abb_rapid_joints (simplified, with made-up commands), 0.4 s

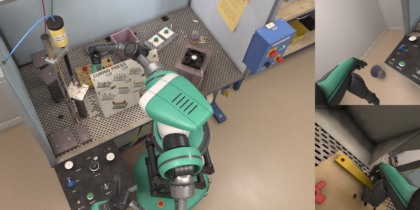R joints 80 73 -113 45 149 -84 -152, 376 -562 11, 20 7 -98, -24 97 2, 11, tips 17 28 106, 18 65 108, 6 43 70, -10 40 62, -21 40 56. L joints 12 54 18 137 56 -99 29, 410 314 254, 0 0 -100, -100 0 0, 96, tips 15 12 123, 21 -106 124, 4 -106 125, -13 -107 122, -28 -104 102. Torso joints 245. Base. Camera 279 691 1758, -12 -50 -86, -99 17 4
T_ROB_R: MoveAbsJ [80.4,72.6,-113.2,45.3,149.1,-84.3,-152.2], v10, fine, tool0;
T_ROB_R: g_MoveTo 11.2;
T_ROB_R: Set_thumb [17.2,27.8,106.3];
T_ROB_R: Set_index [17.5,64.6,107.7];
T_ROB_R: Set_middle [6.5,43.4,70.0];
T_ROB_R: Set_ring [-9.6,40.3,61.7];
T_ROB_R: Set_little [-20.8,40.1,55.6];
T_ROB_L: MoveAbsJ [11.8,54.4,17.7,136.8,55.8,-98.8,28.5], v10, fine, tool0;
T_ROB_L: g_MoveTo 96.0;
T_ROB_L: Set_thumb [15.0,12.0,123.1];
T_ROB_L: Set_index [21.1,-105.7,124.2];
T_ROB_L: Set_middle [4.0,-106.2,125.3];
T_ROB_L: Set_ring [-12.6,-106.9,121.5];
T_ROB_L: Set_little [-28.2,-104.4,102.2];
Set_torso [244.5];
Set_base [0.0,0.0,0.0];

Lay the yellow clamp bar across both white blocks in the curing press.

T_ROB_R: MoveAbsJ [79.6,76.1,-106.5,49.2,143.9,-85.5,-148.6], v80, fine, tool0;
T_ROB_R: g_MoveTo 0.0;
T_ROB_R: Set_thumb [17.7,32.8,104.6];
T_ROB_R: Set_index [18.5,56.6,104.8];
T_ROB_R: Set_middle [6.5,43.5,66.0];
T_ROB_R: Set_ring [-9.6,40.3,58.7];
T_ROB_R: Set_little [-21.1,40.9,52.3];
T_ROB_L: MoveAbsJ [11.6,54.4,17.8,136.8,55.8,-98.8,28.5], v10, fine, tool0;
